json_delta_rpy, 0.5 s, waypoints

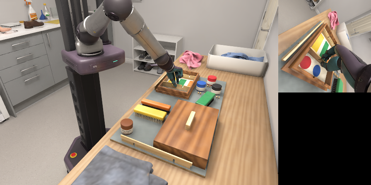R 364 361 852, 30 18 -94, -42 91 4, 0, tips 15 39 124, 24 54 126, 7 54 125, -10 43 56, -22 42 51. Base. Camera 963 -409 1359, -66 55 -51, 64 77 0

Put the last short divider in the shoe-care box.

{"arm": {"position": {"x": 0.2, "y": 0.0, "z": -4.9}, "rotation": {"roll": -0.4, "pitch": 0.0, "yaw": 0.1}, "thumb": {"thumb_x": 1.0, "thumb_y": 0.0, "thumb_z": 0.0}, "index": {"index_x": 0.0, "index_y": -1.0, "index_z": 0.0}, "middle": {"middle_x": 0.0, "middle_y": -1.0, "middle_z": 0.0}, "ring": {"ring_x": -0.3, "ring_y": -0.6, "ring_z": 0.1}, "little": {"little_x": 0.4, "little_y": 0.0, "little_z": -0.1}}, "base": {"forward": 0.2, "left": -0.4, "turn_left": 0.0}}
